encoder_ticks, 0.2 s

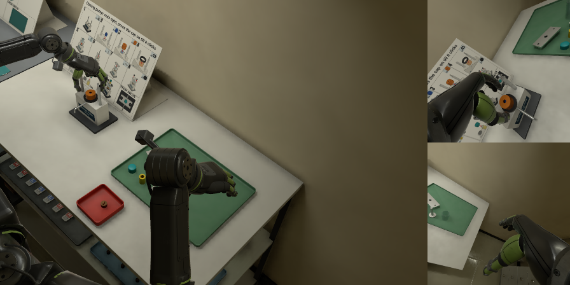R joints 102 64 -50 107 -95 110 -141, 418 -324 1228, 0 0 -100, 100 0 0, 96, tips 15 -12 123, 21 106 124, 4 106 125, -13 107 122, -28 104 102. L joints 65 67 -59 82 89 -60 -16, 548 404 945, 0 0 -100, -90 44 0, 59, tips 15 -10 125, 24 -84 126, 7 -83 125, -10 -41 63, -21 -39 56. Torso joints 405. Base. Camera 9 -709 2017, 50 46 -74, 75 -65 11
3212,2772,1479,3266,962,3297,441,96,15,-12,123,21,106,124,4,106,125,-13,107,122,-28,104,102,2784,2812,1379,2985,3065,1364,1861,59,15,-10,125,24,-84,126,7,-83,125,-10,-41,63,-21,-39,56,405,0,0,2048

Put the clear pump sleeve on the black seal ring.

3212,2773,1479,3267,962,3296,441,96,15,-12,123,21,106,124,4,106,125,-13,107,122,-28,104,102,2848,2815,1370,2986,3075,1309,1874,58,15,-10,125,24,-84,126,7,-84,125,-10,-40,66,-21,-39,57,405,0,0,2048
